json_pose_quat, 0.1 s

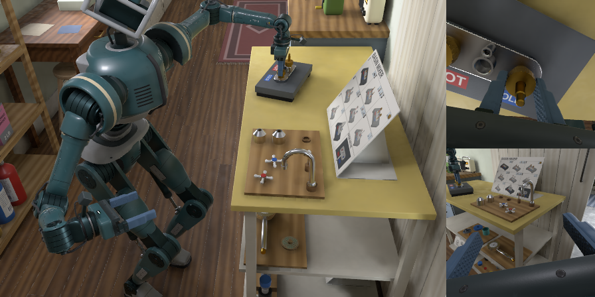R 333 -398 183, 52 85 -7, 84 -50 23, 110. L 353 591 94, 0 0 -100, 19 -98 0, 36. Base. Camera 899 -1010 952, -37 71 -60, 90 44 -5
{"right": {"position": [0.333, -0.398, 0.183], "rotation": [0.263, -0.594, -0.427, -0.629], "gripper": 0.110}, "left": {"position": [0.353, 0.591, 0.094], "rotation": [0.001, -0.996, -0.095, -0.002], "gripper": 0.036}, "base": [0.000, 0.000, 0.000]}

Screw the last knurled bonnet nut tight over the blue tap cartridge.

{"right": {"position": [0.333, -0.399, 0.183]}, "left": {"position": [0.354, 0.590, 0.094], "rotation": [0.001, -0.989, 0.145, -0.002], "gripper": 0.025}}
